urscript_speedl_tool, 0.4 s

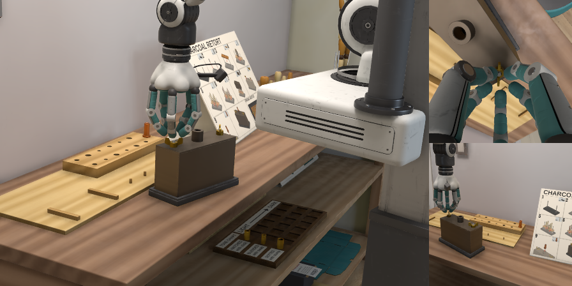R -64 420 1475, 0 100 0, -64 0 -77, 24, tips 0 -20 146, 20 -6 147, 12 16 146, -12 16 147, -19 -6 146. Base. Camera 580, 2 29 96, 100 -6 0

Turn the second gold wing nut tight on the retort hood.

speedl(in_tool([0.008, -0.001, 0.002, 0.01, 0.00, -1.99]), a=5)
rq_move(217)
set_thumb([0.000, 0.000, 0.000])
set_index([0.000, 0.000, 0.000])
set_middle([0.000, 0.000, 0.000])
set_ring([0.000, 0.000, 0.000])
set_little([0.000, 0.000, 0.000])
set_base([0.000, 0.000, 0.000])
